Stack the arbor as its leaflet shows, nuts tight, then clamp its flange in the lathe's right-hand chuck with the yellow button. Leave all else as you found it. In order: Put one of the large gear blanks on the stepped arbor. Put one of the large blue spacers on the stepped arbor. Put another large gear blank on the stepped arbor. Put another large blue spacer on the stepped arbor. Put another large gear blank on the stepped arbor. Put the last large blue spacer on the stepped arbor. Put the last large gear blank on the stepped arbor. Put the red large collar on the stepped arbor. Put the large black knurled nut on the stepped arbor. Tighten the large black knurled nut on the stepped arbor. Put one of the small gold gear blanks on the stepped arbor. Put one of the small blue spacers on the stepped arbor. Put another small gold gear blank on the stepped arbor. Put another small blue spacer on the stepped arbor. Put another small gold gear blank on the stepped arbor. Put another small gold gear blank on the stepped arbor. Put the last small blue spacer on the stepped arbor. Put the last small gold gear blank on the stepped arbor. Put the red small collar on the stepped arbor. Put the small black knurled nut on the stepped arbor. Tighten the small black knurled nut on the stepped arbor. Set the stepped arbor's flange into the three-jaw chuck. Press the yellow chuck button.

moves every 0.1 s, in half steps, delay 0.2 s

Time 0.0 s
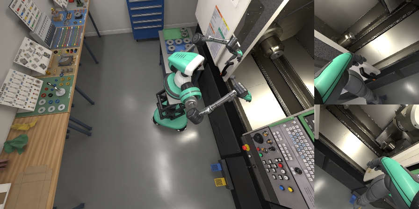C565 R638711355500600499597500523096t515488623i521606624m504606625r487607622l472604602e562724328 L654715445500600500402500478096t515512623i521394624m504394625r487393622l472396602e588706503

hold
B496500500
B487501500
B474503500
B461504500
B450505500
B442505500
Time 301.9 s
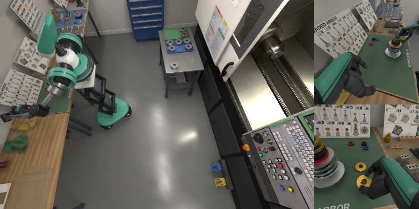C565 R209825484485587453405500531016t515526624i515569625m507544565r490541557l479540552e272754572 L184790375537587533567500426035t515487625i515419625m507456574r490459566l479461560e262734345

R471446519498442500500
R472450513498450500500
R475456505500458502500
R478462501500462502500
R478462497500462502500
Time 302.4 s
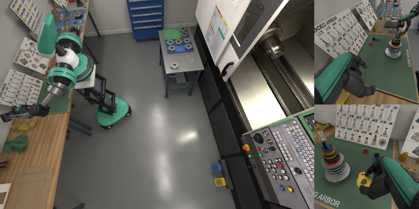C565 R203812488509587451401501484016t515526624i515569625m507545563r490542556l478541551e267734579 L184790375537587533567500426035t515487625i515419625m507456574r490459566l479461560e262734345

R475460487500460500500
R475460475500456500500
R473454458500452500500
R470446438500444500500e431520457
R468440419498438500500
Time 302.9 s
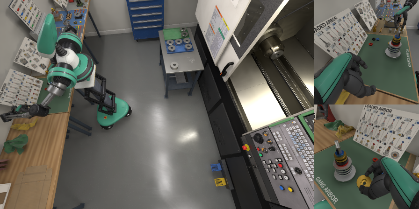C565 R198802486525587457413501451016t515526624i515569625m507545563r490542556l478541551e259730577 L184790375537587533567500426035t515487625i515419625m507456574r490459566l479461560e262734345

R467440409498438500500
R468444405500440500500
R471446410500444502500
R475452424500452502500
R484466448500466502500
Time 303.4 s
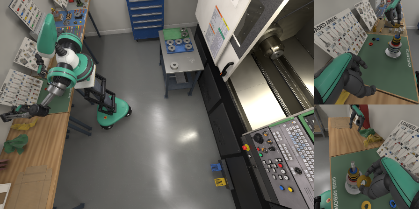C565 R191789469542586472445500416016t515526624i515569625m507545563r490542556l478541551e238737560 L184790375537587533567500426035t515487625i515419625m507456574r490459566l479461560e262734345

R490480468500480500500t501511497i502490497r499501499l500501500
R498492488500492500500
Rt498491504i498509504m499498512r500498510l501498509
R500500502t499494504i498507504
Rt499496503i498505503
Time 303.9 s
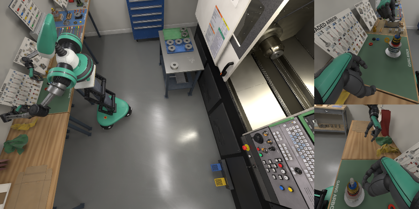C565 R187780455549586487475500403000t516542621i518553621m507545563r490543556l478542551e226737543 L184790375537587533567500426035t515487625i515419625m507456574r490459566l479461560e262734345

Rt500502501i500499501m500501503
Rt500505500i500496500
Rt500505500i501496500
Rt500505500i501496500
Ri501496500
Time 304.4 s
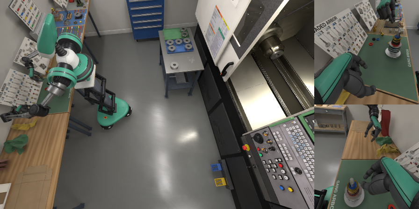C565 R186780455549586487475499403000t515538624i516558625m506543575r490540566l479539560e226737543 L184790375537587533567500426035t515487625i515419625m507456574r490459566l479461560e262734345

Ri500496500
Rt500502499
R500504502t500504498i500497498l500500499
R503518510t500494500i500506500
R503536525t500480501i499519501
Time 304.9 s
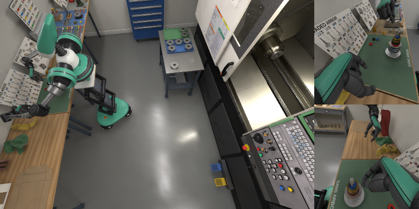C565 R187780455549586487475499403000t515541625i516554626m506544575r490540566l479539560e226737543 L184790375537587533567500426035t515487625i515419625m507456574r490459566l479461560e262734345

R505560539500498500500t501478500i499523500
R506580551t500478500i499520500l500500501
R507594559502498500500
R507596559
R509598560500498500500e519526508
